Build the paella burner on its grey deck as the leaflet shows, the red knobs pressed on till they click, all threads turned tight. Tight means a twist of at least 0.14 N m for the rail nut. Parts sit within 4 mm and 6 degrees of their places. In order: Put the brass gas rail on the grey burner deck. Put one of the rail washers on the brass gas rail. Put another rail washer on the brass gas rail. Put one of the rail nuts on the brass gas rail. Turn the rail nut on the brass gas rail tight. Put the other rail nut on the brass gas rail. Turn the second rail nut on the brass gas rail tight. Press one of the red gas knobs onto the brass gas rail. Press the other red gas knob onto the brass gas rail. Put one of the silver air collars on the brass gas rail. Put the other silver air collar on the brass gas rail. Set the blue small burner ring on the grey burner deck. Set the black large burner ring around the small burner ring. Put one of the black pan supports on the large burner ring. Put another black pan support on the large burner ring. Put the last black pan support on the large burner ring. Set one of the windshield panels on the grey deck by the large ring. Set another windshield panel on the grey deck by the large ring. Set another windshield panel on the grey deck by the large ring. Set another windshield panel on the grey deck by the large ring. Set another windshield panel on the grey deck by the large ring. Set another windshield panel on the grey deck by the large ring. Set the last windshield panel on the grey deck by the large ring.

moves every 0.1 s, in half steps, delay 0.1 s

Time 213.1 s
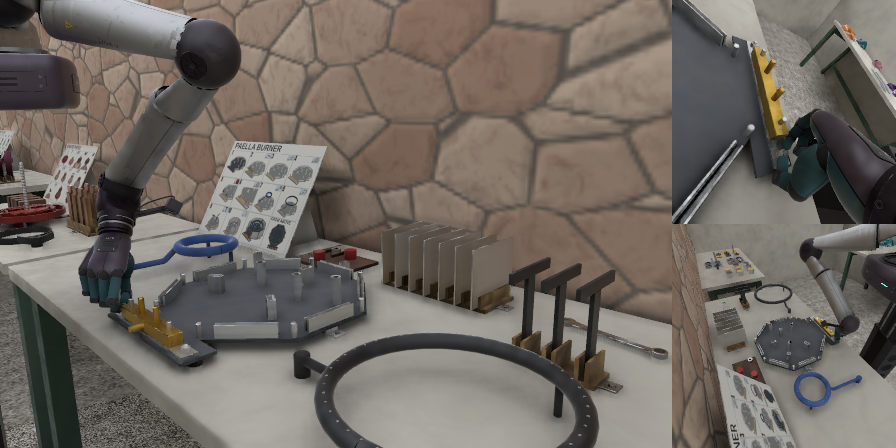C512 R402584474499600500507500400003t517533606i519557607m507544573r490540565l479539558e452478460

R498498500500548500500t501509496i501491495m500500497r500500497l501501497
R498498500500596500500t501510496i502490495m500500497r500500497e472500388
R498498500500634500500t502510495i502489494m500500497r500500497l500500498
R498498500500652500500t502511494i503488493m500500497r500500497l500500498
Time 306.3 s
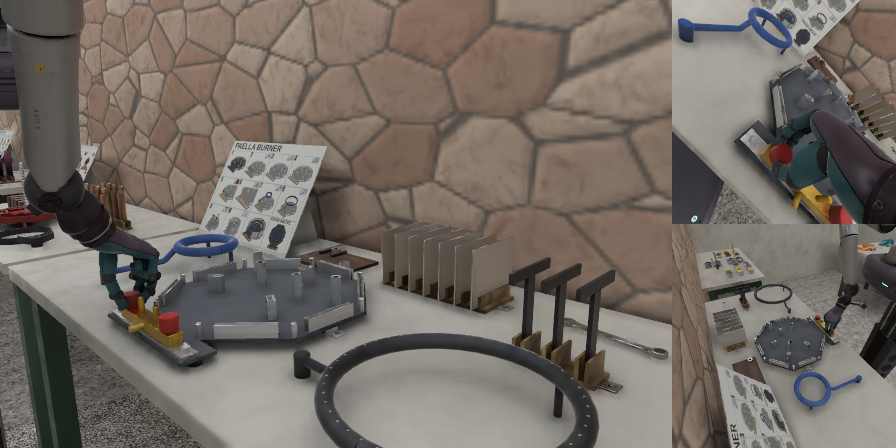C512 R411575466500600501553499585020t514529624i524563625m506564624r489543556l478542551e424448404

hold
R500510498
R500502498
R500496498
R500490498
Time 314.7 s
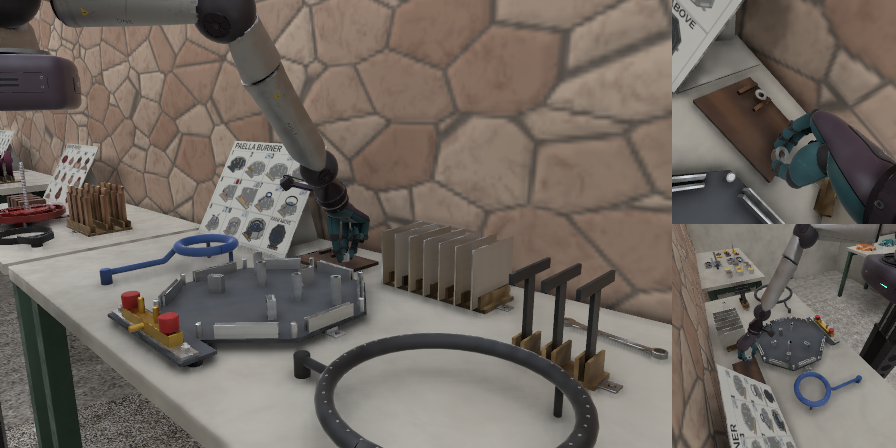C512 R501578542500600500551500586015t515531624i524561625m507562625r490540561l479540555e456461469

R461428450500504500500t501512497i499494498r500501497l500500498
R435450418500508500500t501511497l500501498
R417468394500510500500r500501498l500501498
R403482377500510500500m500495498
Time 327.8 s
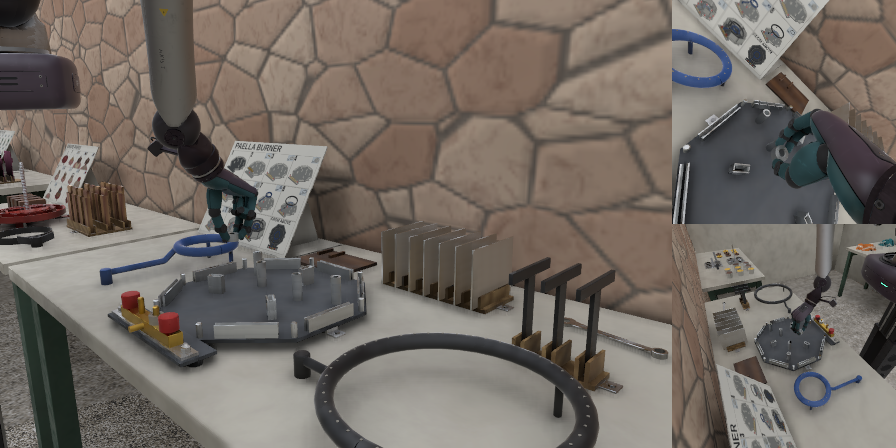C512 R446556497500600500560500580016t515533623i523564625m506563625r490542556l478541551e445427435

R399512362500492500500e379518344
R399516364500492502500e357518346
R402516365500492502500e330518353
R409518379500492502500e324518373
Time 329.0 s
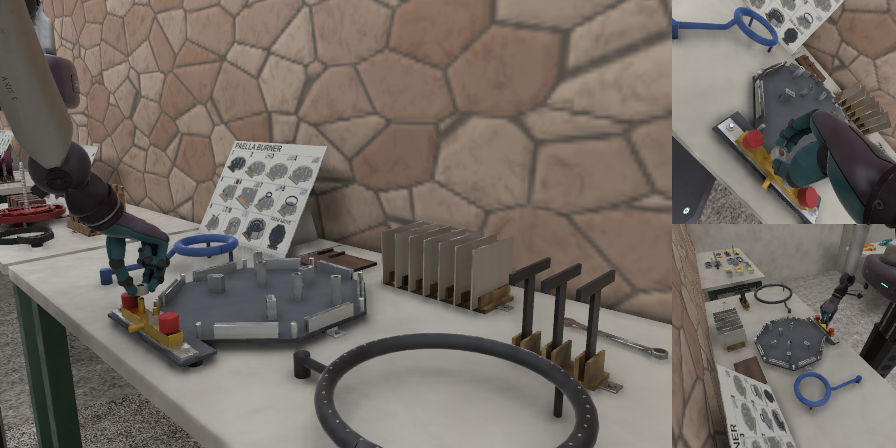C512 R418567458500600500553499585016t515533623i523564625m506563625r490542556l478541551e404437393

hold
hold
hold
R498498502
R498498504
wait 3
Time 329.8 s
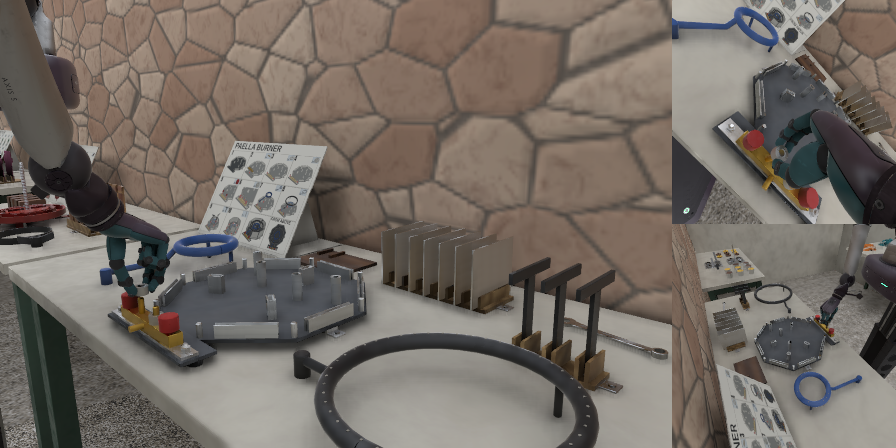C512 R418567458500600500553500585016t515533623i523564625m506563625r490542556l478541551e404437393

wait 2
R498500500
R498502498t503513496m500494498r500501500
R498504498
R498506498
R498510500
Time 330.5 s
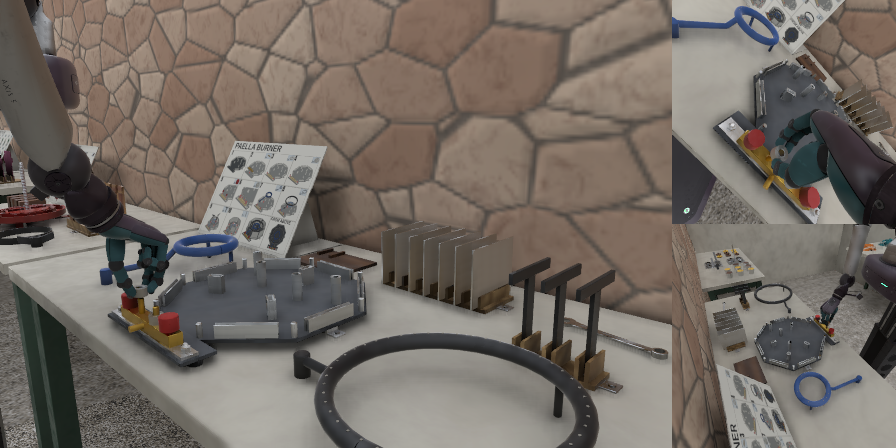C512 R418568458500600500553500585015t517533623i523564625m506562625r490543556l478541551e404438393

R500516500
R500522502
R500526502
R498526502
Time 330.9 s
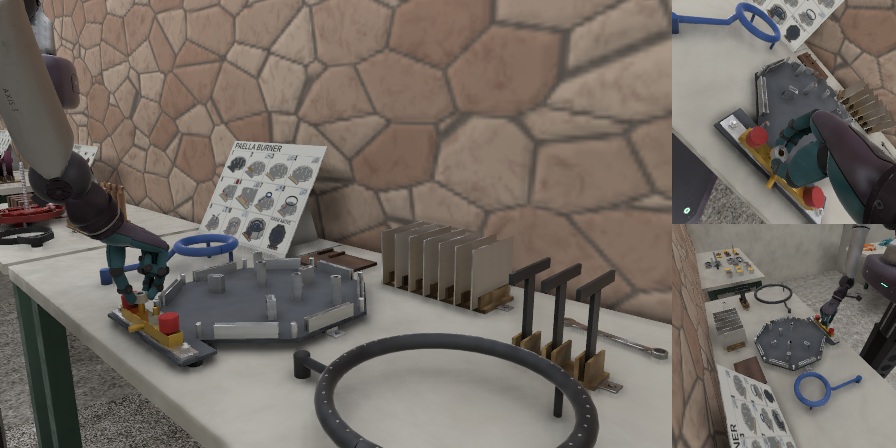C512 R418571458500600500553500585015t517533623i523564625m506562625r490543556l478541551e404440392

R498524500t500514496m500496498
R498518500
R500512500
hold
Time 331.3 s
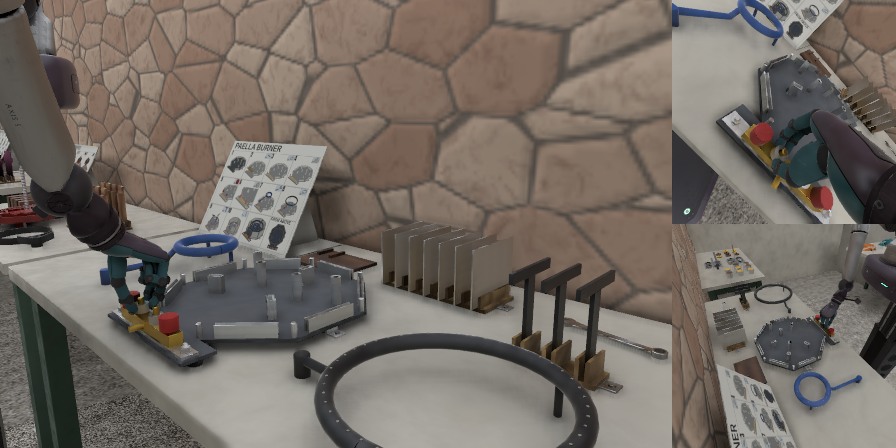C512 R418575458500600500553500585016t516533623i524564625m506562624r490543556l478541551e405445392

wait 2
Rt501510497i499494499m500496499
Rt500503499i500498499m500499499
Rt500499500i500501500m500501500
Rt500497500i500503500m500503500
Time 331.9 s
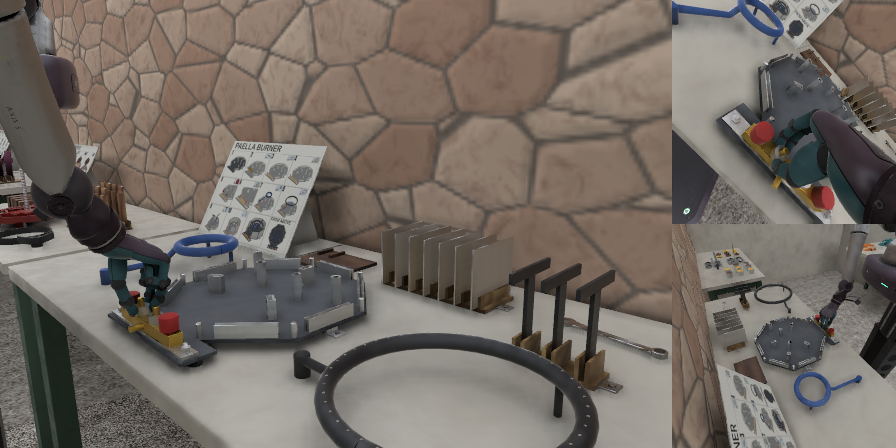C512 R418576458500600500553500585016t516532624i524565625m506563625r490543556l478541551e405446392

Rt500495500i500505500m500505500
Rt499491500i500508500m500509500r500498503l500500503
Ri500504500r500499503l500499503
Rt499495501m500504501r500498506l501498506
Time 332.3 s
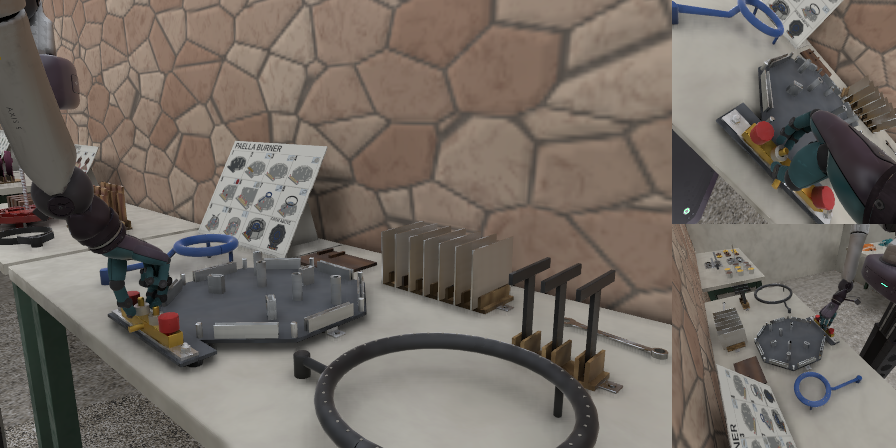C512 R418576458500600500553500585028t516527624i524571625m506569624r490542557l478541552e405446392

R498494502r500499504
R498482502l500500503
R498466502r500500502l500500502
R500448500r500500502e490450501
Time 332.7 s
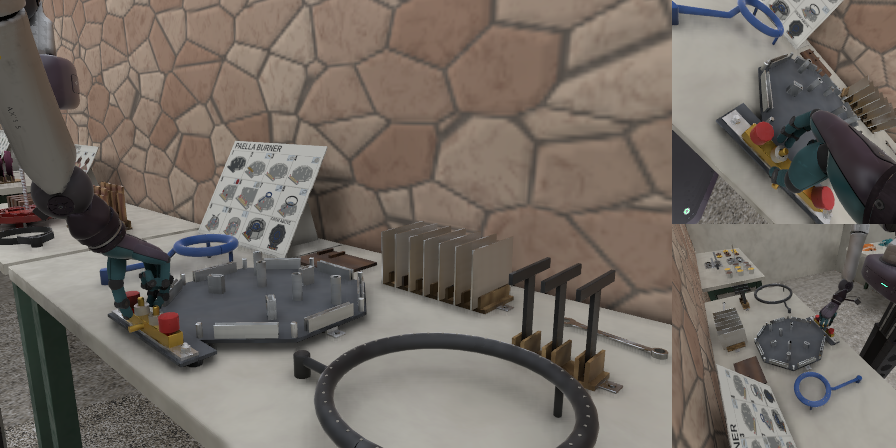C512 R418575458500600500553500585036t515521625i524572625m507573625r490541563l478540557e405445393

R500436500r500500502e486440503
R498444500r500500502l501500501e486444501
R498458502e490460503
R498476502e494476501
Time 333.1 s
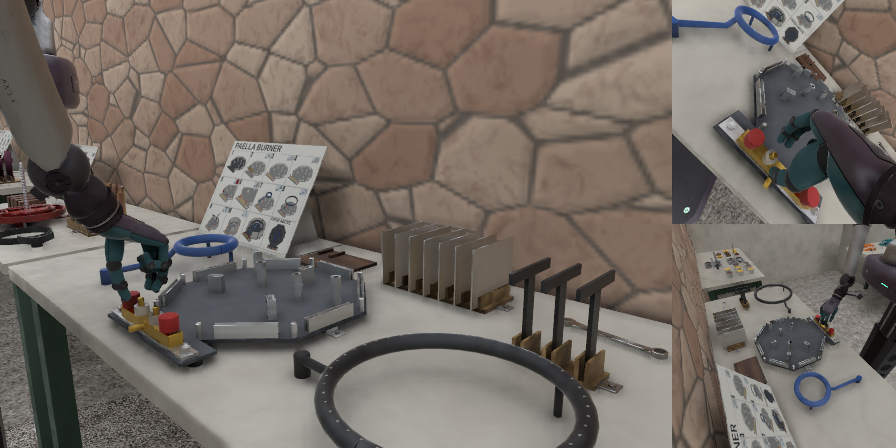C512 R418567458501600500553500585036t515521625i524572625m507573625r490541565l479539559e404437393

Re496490500
hold
hold
hold
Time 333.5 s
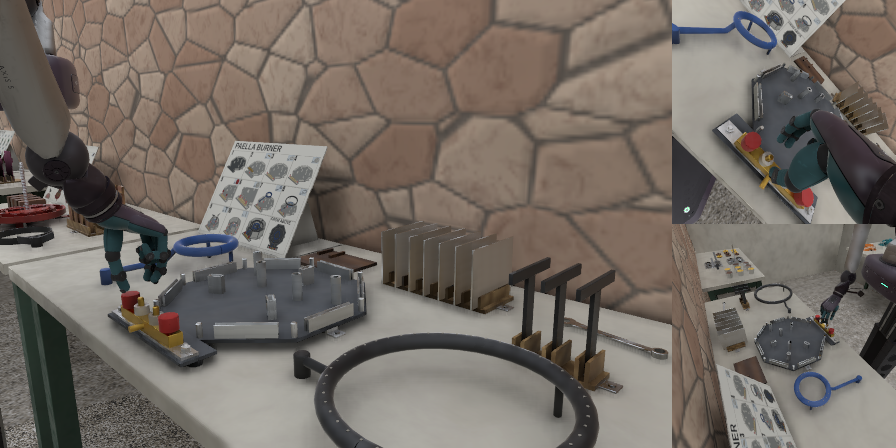C512 R418564458500600500553500585036t515521625i524572625m507573625r490541566l479539560e403434393

Rt500497500i497507501m497495500r500498504l501496500
Rr500501507
Ri498505500r499501507l501497500
Rr498502508l502498502
Rr499503508
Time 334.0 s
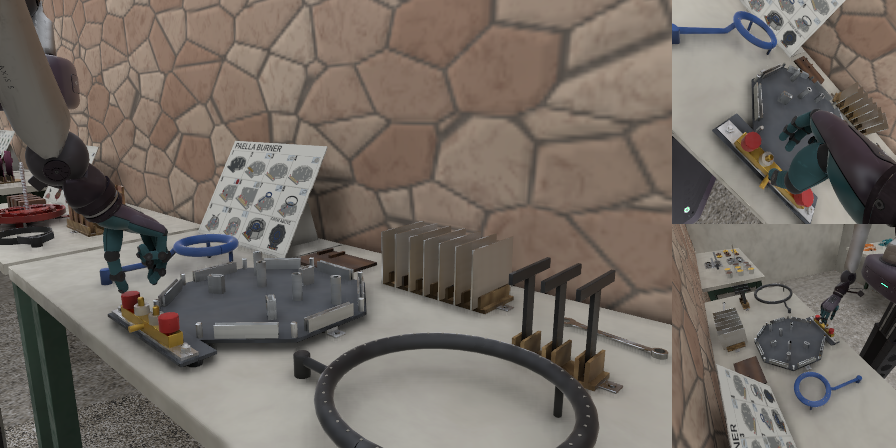C512 R418564458500600500553500585040t515519625i521579626m504568625r489541573l480535560e403434393

Rr500503508
Rr500504508
Rr500505508
Rr500505507
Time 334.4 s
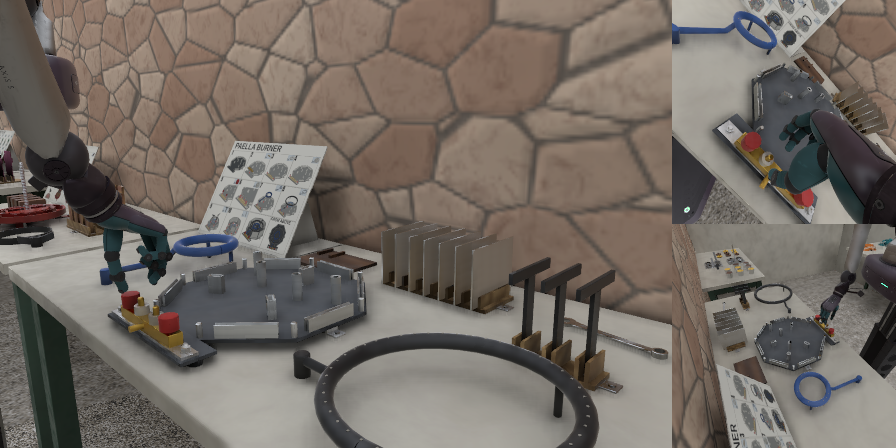C512 R418564458500600500553500585040t515519625i521579625m504568625r489545584l481534562e403434393

Rr499506507
Rr498506507
Rr498507507
Rr499506506
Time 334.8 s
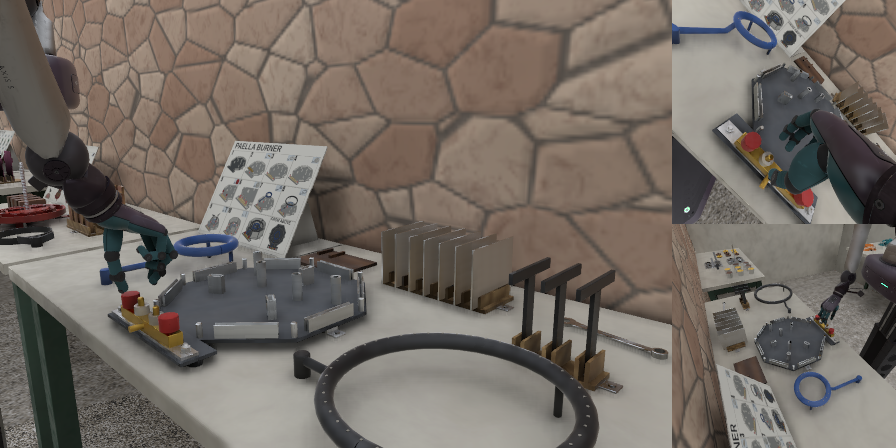C512 R418564458500600500553500585040t515519625i521579625m504568625r487552594l481534562e403434393

Rr500505505
R500496502r501503504
R501484506r501502504
R505472514r501502504
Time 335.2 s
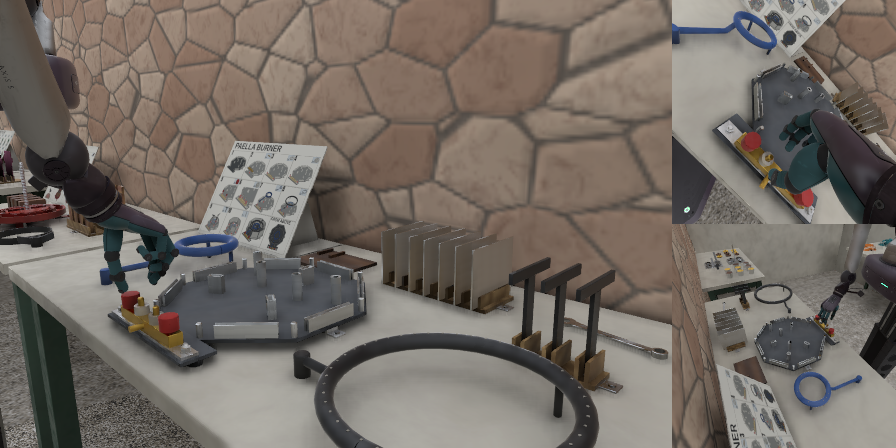C512 R418564458500600500553500585040t515519625i521579625m504568625r487558601l481534562e403434393

R514468539500502500500r501502504
R527474568500504500500r500502504
R541480602500508500500r500502504
R549484628498510500500r500502504
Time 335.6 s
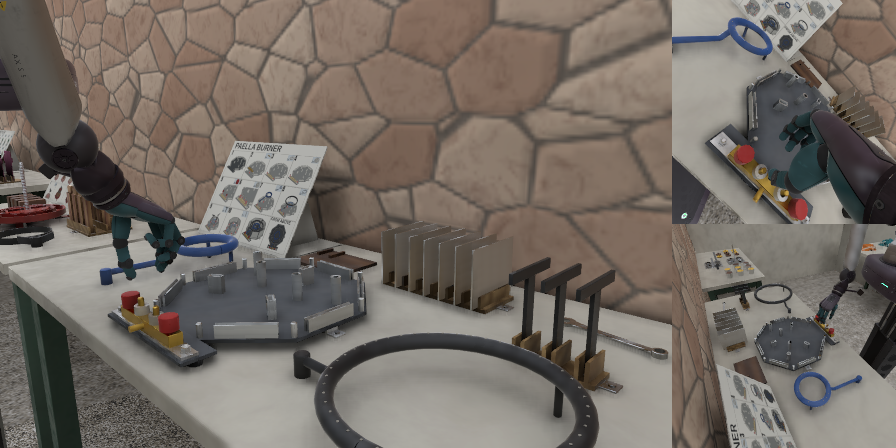C512 R420560464500600501554499584040t515519625i521579625m504568625r488561606l481534562e408431396

R553486645498510500500r500502503
R552488653498510500500r500503503
R544490658498512500500r500503503
R535492661500512500500r500503503e613526663
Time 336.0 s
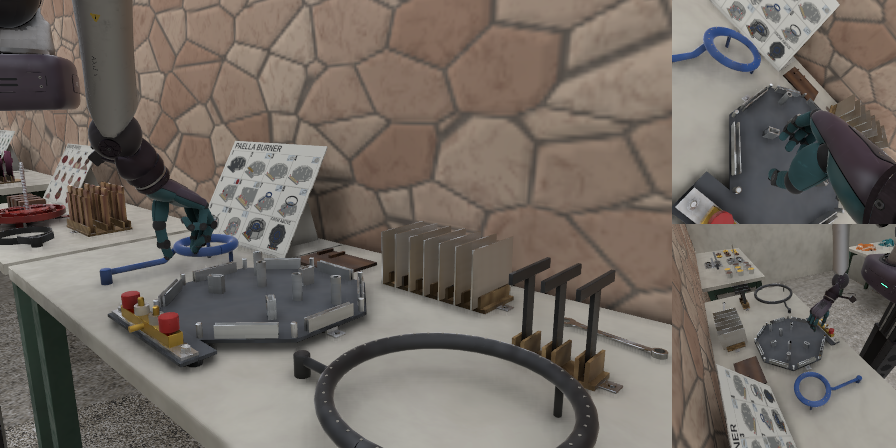C512 R430558487500600500558500581040t515519625i521579625m504568625r488564611l481534562e433432415

R519494665500512500500r500502503e596530669
R505498666500512500500r500503503e578540669
R487502666500512500500r500503503e564546672
R473504664500512498500r500503503e548554674
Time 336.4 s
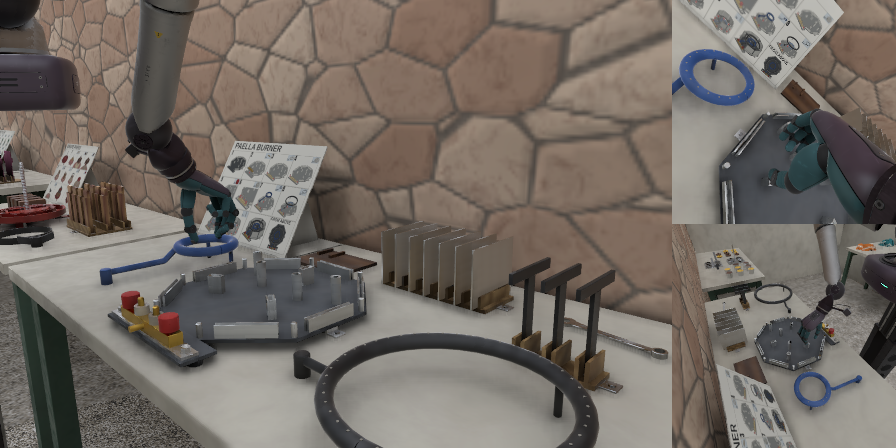C512 R433558513499600500564500577040t515519625i521579625m504568625r488568615l481534562e450437441

R456508661500512498500r500503503e534562671
R446510658500512498500r500503503e517572667
R442514655500512500500r500504503e504570658
R441514647500512500500r500504502e492564652
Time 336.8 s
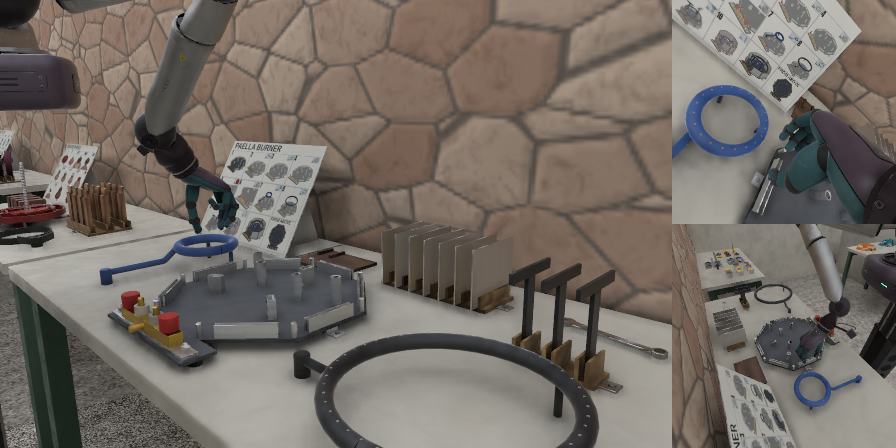C512 R428560538500600500568500573040t515519625i521579625m504568625r488572619l481534562e457446468

R448520624500510500500r499504502e483560628
R458524597e480556599
R472534561500504500500r500501501
R483540532
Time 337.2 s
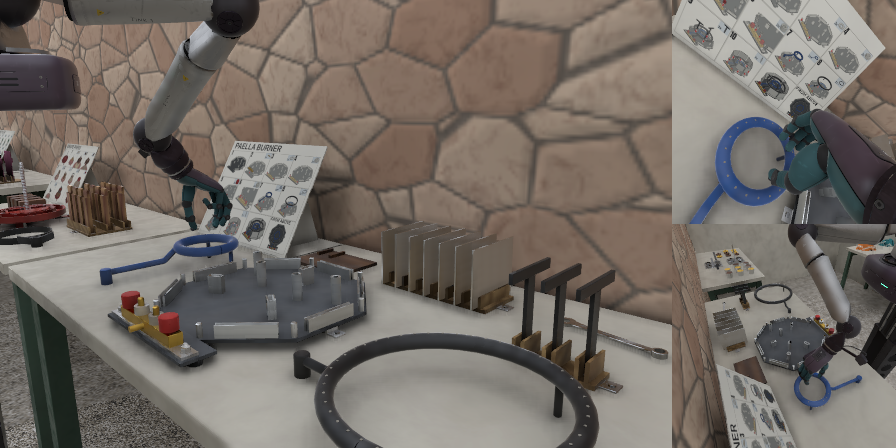C512 R420563558500600499572501569040t515519625i521579625m504568625r487577622l481534562e455456490

R493530513
R496516502
hold
hold
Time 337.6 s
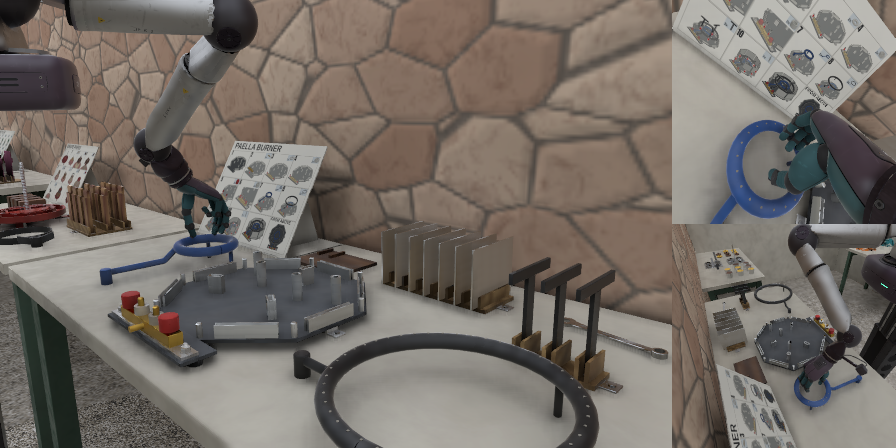C512 R419568561500600499572501569040t515519625i521579625m504568625r488577622l481534562e453461495

hold
hold
hold
R500496496
R499496494
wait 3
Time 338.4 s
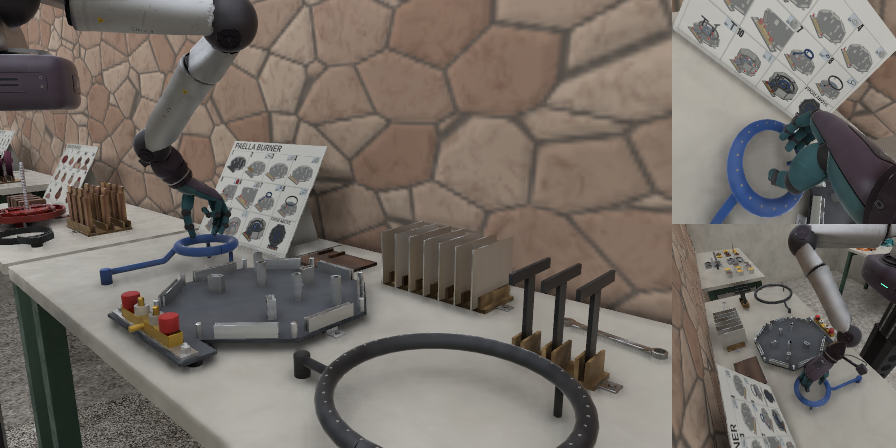C512 R419568560500600500572500569040t515519625i521579625m504568625r488577622l481534562e453461495

R500512498
R500528498
R500548498
R500558498e488550505
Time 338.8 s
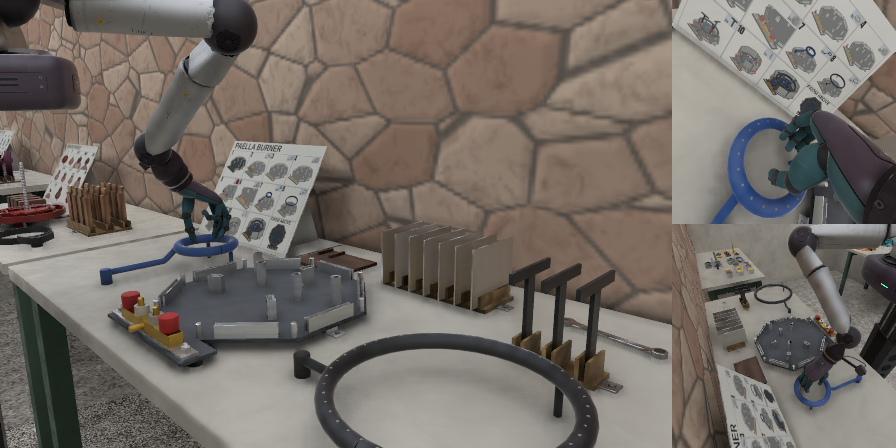C512 R419571560500600500572500569040t515519625i521579625m504568625r488577622l481534562e453462495

R498554498
R498544496
R500526496
Rr499501500
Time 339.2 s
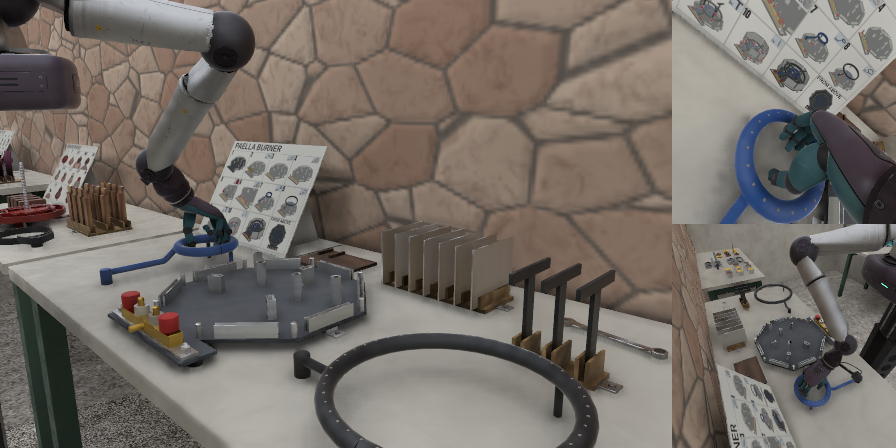C512 R419579560500600500572501569040t515519625i521579625m504568625r488576622l481534562e452469496

R500504498r499502499
Rr499503499
hold
Rr499503500
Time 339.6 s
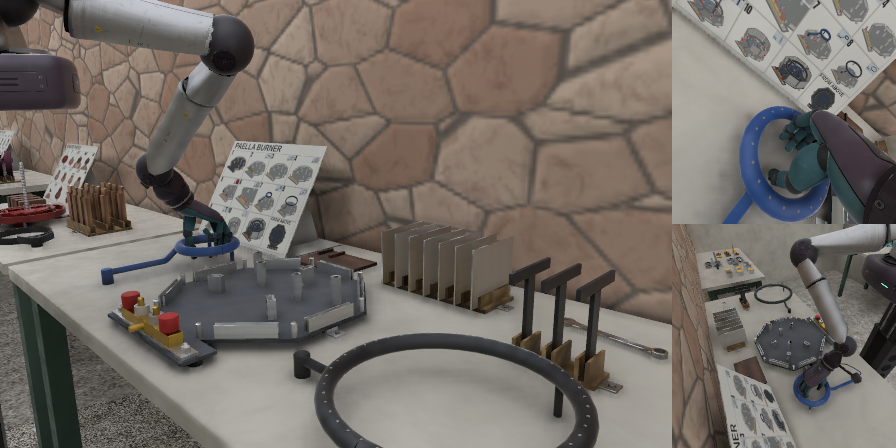C512 R419581560500600500572500569040t515519625i521579625m504568625r487577621l481534562e451471496

Rr500502501
Rr500500502
Rt500493500i500508500r500508501
R500496498t501481500i499507501r500514500
Rt502480500i500514499r500514500
Rt506479499i500513499r500514499
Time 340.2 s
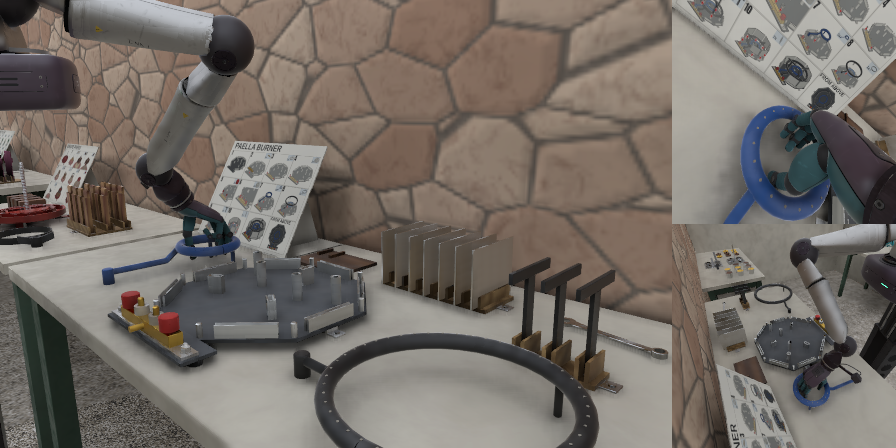C512 R419581560500600500572500569047t514514625i521585626m504568625r487582623l481534562e451471496

Rt510474497i501511499r499514499
Rt510471495i501509499r498514499
Rt510468493i501513497r496514499
Rt511466490i501514496r494514499
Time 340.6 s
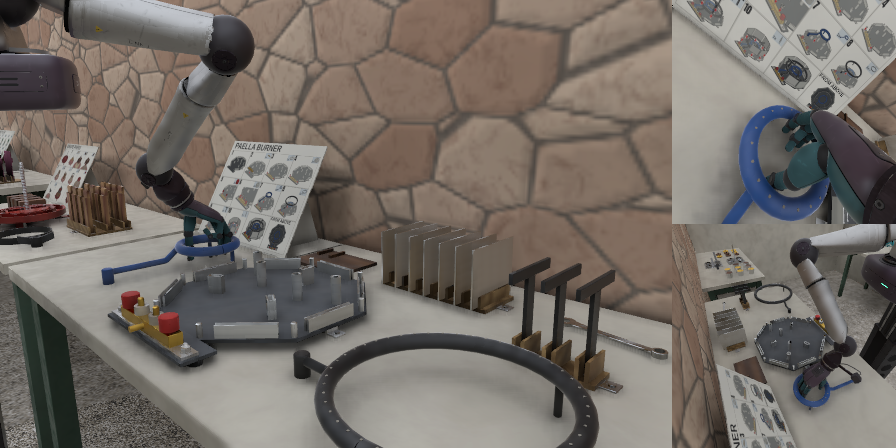C512 R419581560500600500572500569058t516508627i521595626m504568625r489582623l481534562e451471496

Rt512465489r493514499
hold
hold
R500490498
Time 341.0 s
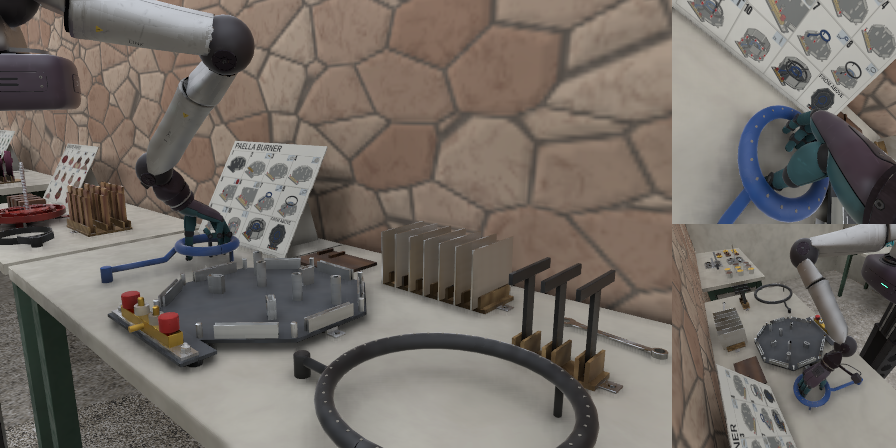C512 R419581560501600500572500569059t519507627i520594626m504568625r488580624l481534562e451471496

R500480498
R500470498
R500464498t493470491i503513497r499514500
R500464498t492467489i505514497
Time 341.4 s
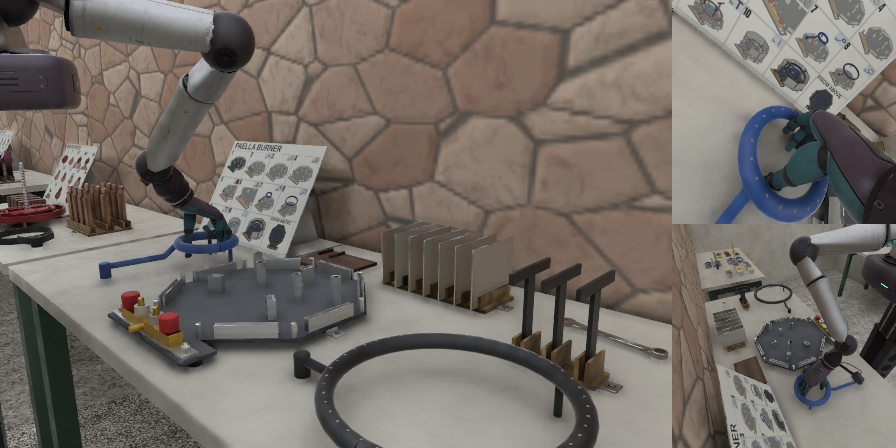C512 R419578560500600500572500569060t520506627i519594626m504568625r488579624l481534562e452469496

R500466498t493466488i506514497r498514500
R500476498t497466487i506514497r497514499
Rt499466487i505514497r495514499
Rt499467487i504514497r493514499
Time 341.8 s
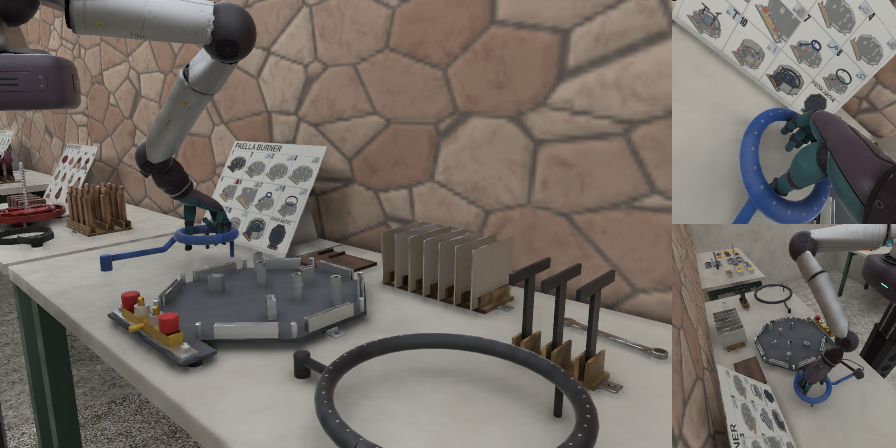C512 R419574560500600500572500569064t509501626i522591627m504568625r489581625l481534562e452466496

hold
hold
R500482496e503494492
R503468492
R514454476
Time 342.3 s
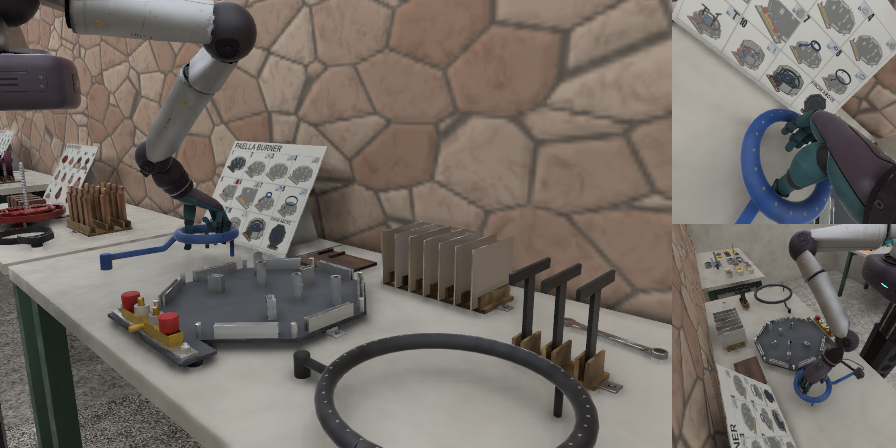C512 R419574560500600500572500569066t506499625i521592627m504568625r488582625l481534562e453465495

R526448457502500498500
R540442436
R550434418e519426410
R559430405
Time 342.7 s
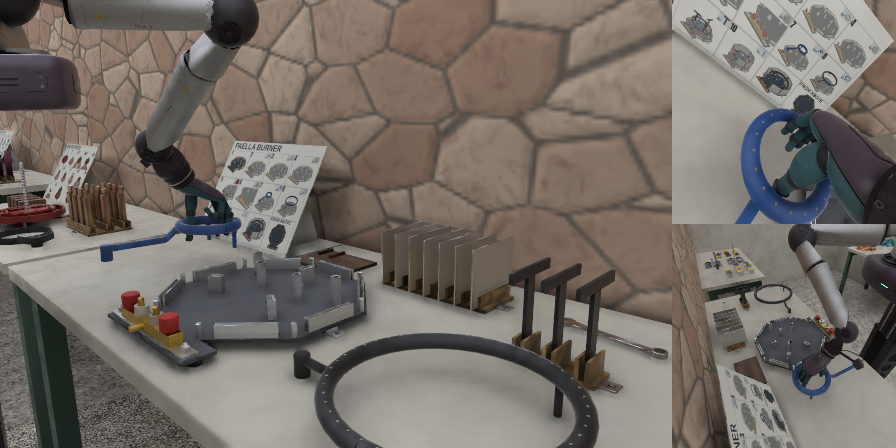C512 R422567555501600501572499569066t506498625i521592627m504568625r488582625l481534562e455459489

R562428399
R563432393500502498500
R565440391e487408375
R567450389502502498500e477418370
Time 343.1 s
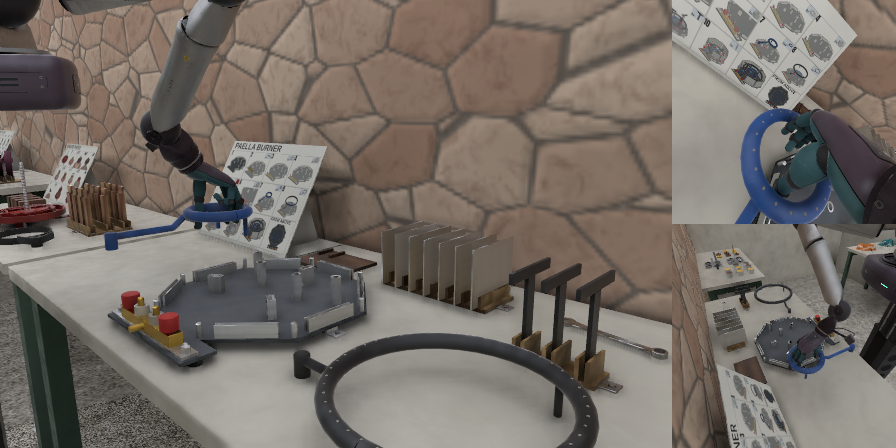C512 R432556541501600501573498569067t506498625i521592627m504568625r488582625l481534562e457444472

R571460386e466426367
R572474384
R572486382
R572498382500502498500
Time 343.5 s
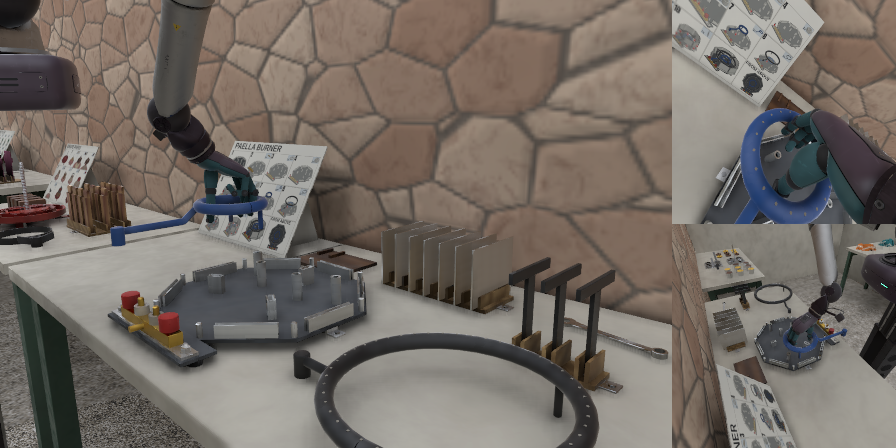C512 R443550523502600502573497568067t506498625i521592627m504568625r488582625l481534562e453432452

R572508382
R567512389e447498391
R562516397e447508399
R548524417502500498500e460520422
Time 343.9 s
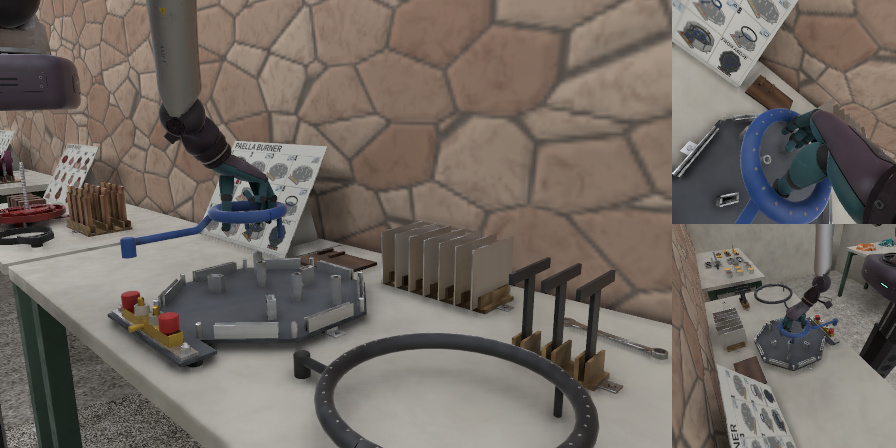C512 R455551505503600502573496568067t506498625i521592627m504568625r488582625l481534562e445428434

R536530440e472532445
R520536464
R510534483
R501524494
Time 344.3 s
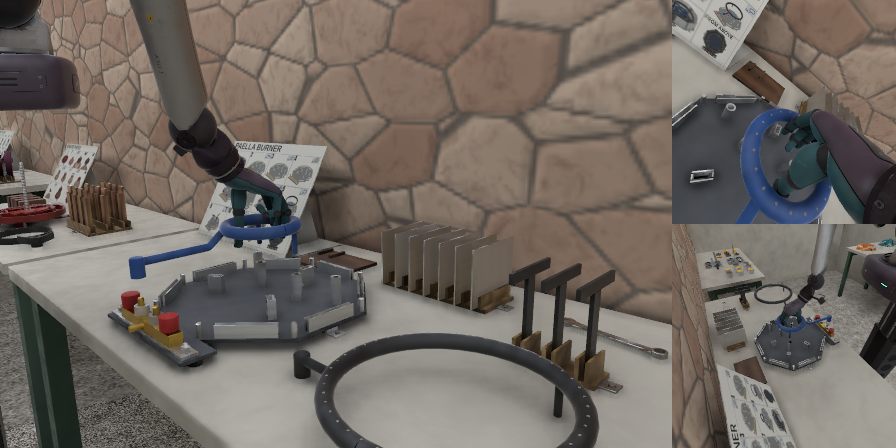C512 R462556494504600503573495568067t506498625i521592627m504568625r488582625l481534562e439432423

hold
R498502498
hold
hold
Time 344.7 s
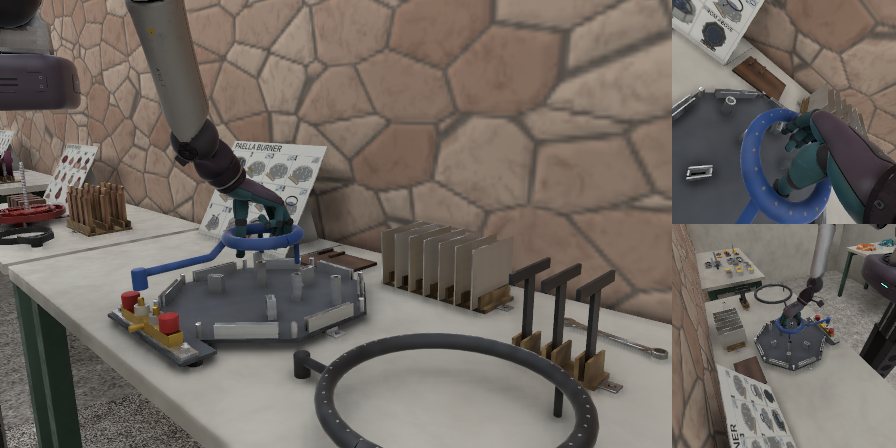C512 R462560493504600503573495568067t506498625i521592627m504568625r488582625l481534562e439436422

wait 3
R496494502
hold
hold
R496496502
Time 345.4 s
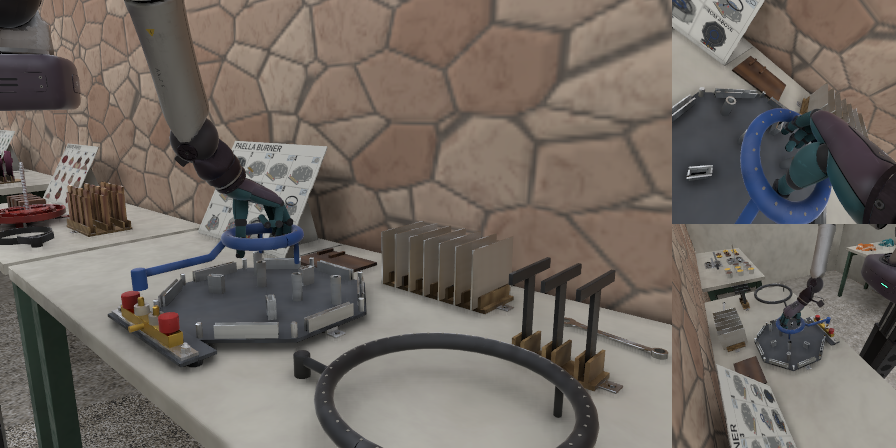C512 R462560493504600503573495568067t506498625i521592627m504568625r488582625l481534562e440436422

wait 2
R498496500
hold
R498498500
R496506500500500502500
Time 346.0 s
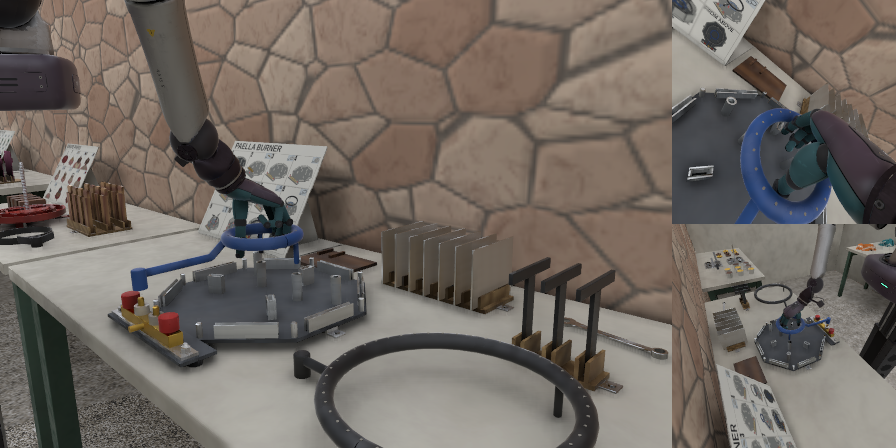C512 R462560494504600503573495568067t506498625i521592627m504568625r488582625l481534562e440436422

R496512500
R496518500
R498518500
R498520500
